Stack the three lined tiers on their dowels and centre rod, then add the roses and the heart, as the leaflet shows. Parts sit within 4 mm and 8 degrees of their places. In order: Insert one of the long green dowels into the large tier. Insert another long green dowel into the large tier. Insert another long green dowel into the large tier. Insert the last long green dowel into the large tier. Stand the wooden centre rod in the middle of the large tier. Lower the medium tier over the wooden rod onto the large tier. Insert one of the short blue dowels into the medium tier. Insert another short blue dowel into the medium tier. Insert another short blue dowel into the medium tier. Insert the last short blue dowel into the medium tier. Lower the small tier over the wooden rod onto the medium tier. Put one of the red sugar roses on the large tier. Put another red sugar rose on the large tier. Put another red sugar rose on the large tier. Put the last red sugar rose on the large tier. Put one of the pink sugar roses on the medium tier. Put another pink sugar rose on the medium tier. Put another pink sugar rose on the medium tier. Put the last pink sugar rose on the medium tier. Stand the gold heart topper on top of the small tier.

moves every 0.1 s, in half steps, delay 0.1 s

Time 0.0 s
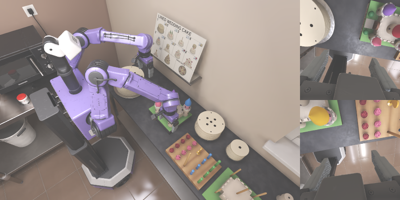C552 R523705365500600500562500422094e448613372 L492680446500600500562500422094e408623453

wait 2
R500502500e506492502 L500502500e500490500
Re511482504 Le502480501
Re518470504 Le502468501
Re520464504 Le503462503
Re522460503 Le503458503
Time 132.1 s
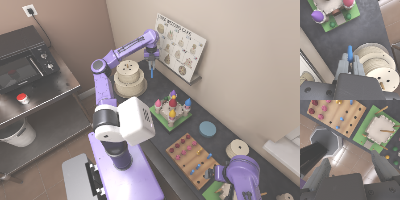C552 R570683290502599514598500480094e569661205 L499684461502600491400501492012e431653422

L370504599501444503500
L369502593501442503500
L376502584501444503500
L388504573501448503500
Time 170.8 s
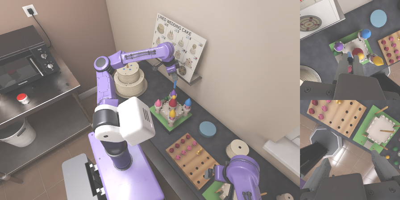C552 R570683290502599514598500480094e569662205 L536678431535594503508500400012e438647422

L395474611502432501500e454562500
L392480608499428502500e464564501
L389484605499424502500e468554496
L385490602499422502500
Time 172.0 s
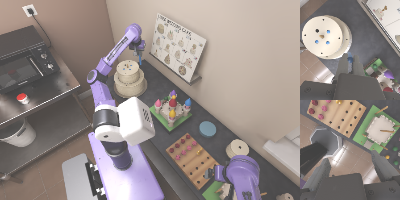C552 R570683290502599514598500480094e569662205 L479673482506594534599499484012e422668420

L383524590499418502500
L386532587502420501500
L392544581501426503500
L407554569501436503500
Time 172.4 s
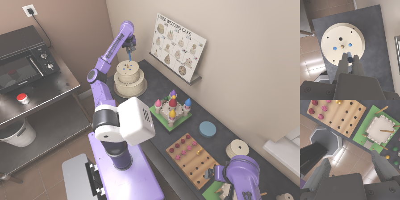C552 R570683290502599514598500480094e569662205 L459677497490594532595500531012e423667420

L434556548501456503500
L462550528502474501500
L484532512
hold
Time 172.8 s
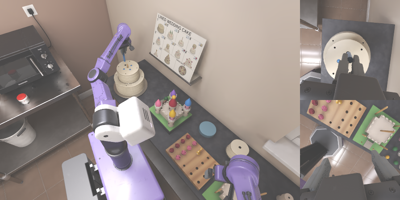C552 R570683290502599513598500480094e569662205 L449686505482594528584500554012e424666421

hold
hold
L503512497
L504522493499500502500
L504530493
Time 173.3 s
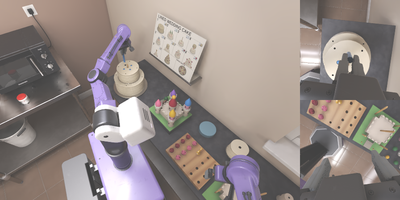C552 R570683290502599514598500480094e569662205 L448687505481594529584500554012e423667420

L504530493
L501528496
L501530496
L501542498
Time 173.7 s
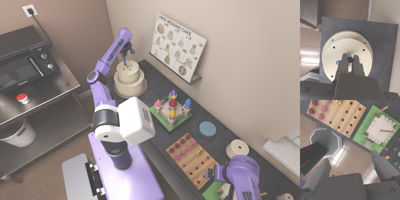C552 R570683290502599513598500480094e569662205 L449693504480594528584501554012e422670420

L500558500
L499578502
L499580502
L500570500
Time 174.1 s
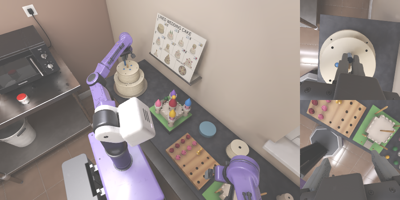C552 R570683290502599514598500480094e569662205 L449701504480594528584501554012e420674419

L501552498
L501530498
hold
hold
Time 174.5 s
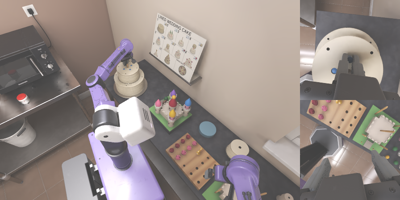C552 R570683290502599514598500480094e569662205 L449712504480594528584501554012e418677418

hold
hold
L500498500500500500513
hold
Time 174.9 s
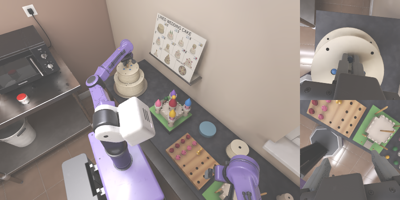C552 R570683290502599514598500480094e569662205 L449712504481594528584501554015e418677418

L500500500
hold
hold
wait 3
L501480498
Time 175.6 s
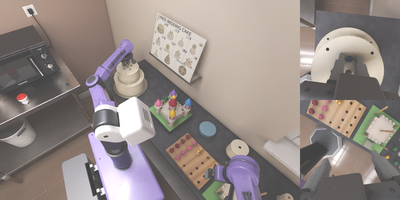C552 R570683290502599514598500480094e569662205 L449712504481594528584501554025e418677418

L503456497500502500512
L516424488500508500500
L533406475498516499524
L563408453497530501500
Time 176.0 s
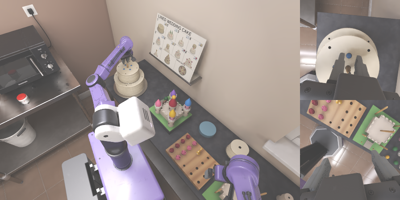C552 R570683290502599513598500480094e569662205 L450704503481594529585501552025e419675418

L591422433497544501537
L613448417497556503500
L622472407495562503500
L627494404495564503500
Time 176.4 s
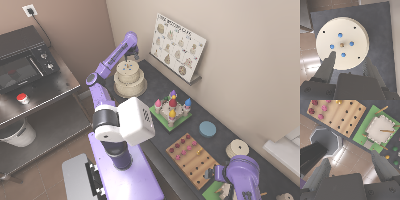C552 R570683290502599513598500480094e569662205 L466691492488594532596502529062e419673419

L629506401495564503500
L630514401495564503500
L631516399495564503500
L631516399495564503500
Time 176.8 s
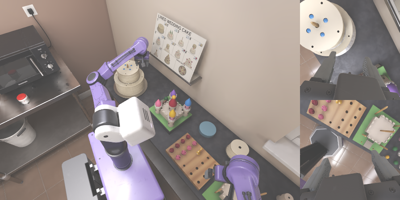C552 R570683290502599513598500480094e569662205 L488692476498595532600505491062e420672419

L629514399497564503500
L629512399497564503500
L629508399497564503500
L629506399497564503500
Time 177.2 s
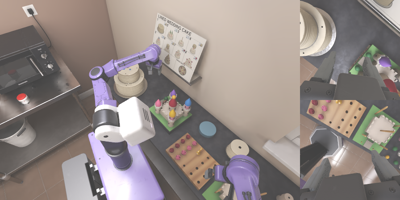C552 R570683290502599513598500480094e569662205 L510694459508595530589507456062e426664422

L628504396497564503500
L628502396497564503500
L628502396499564504500e590442502
L628504396499564502500
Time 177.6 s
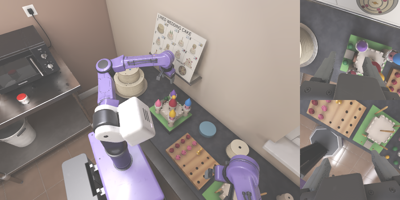C552 R570683290502599513598500480094e569662205 L531694442515596524567508426062e438652423

L629510394499564502500
L626518396499564502500
L626526396499564502500e612480484
L623536399501564503500e614496480
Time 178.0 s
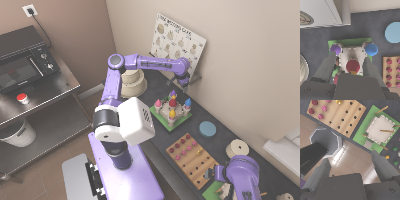C552 R570683290502599513598500480094e569662205 L553696425520596518535510407062e456644422

L621548398501566503500e615510476
L618558401502566501500e615520470
L615566403502564501500e613528463
L615572405502564501500e613542456
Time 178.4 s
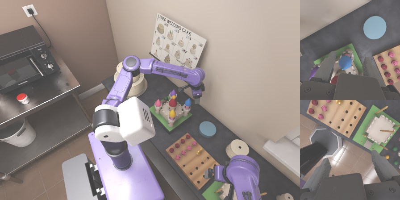C552 R570683290502599513598500480094e569661205 L573704408524597510498511401062e476644418

L612578406502564501500
L610582407503564499500
L607584408503562499500
L603584409503560499500e597570420
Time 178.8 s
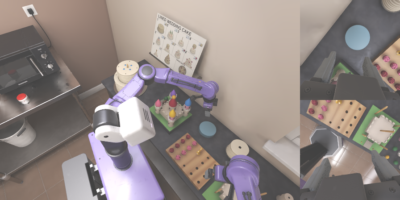C552 R570683290502599513598500480094e569662205 L592717392525597502461512408062e495651410

L595580415504556499500e589574411
L577566430503546497500e572566420
L554548450503534497500
L529528474
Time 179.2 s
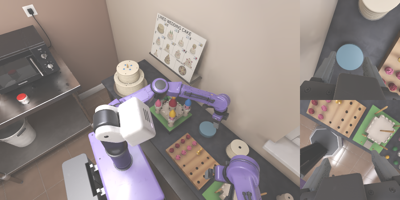C552 R570683290502599513598500480094e569662205 L608729379524597496435513425062e511663395

L512512489501508498500
hold
hold
hold
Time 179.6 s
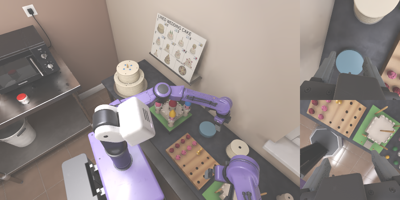C552 R570683290502599514598500480094e569662205 L610731376524597495431514429062e514666391

hold
hold
B498500494
B493500480
L501500498 B487500463
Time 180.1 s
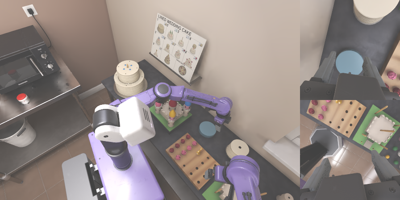C552 R570683289502599513598500480094e569662205 L611732375524597495431514429062e515666391

B484501453
L499496491 B485501456
R497498495 B491500472
L501502504 B502500491
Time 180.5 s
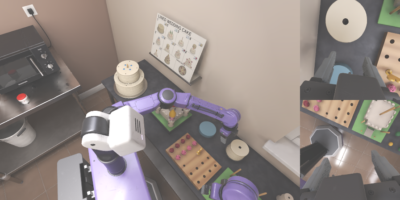C552 R563683273504599514595500468094e553662191 L614731353524597492423514438062e521666382

R505502510 L502506513 B516500501
B526500503
B527500501
B516500501
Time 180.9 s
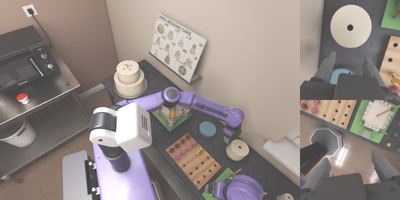C552 R569683276504599513595500468094e556662191 L620732357524597492422514438062e526666382

hold
hold
hold
hold
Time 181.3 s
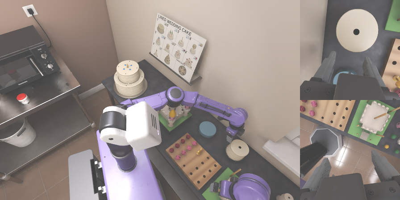C552 R571683276504599513595500468094e560662193 L622731357524597492422514438062e530666384

R510504503 L508506502
hold
hold
hold
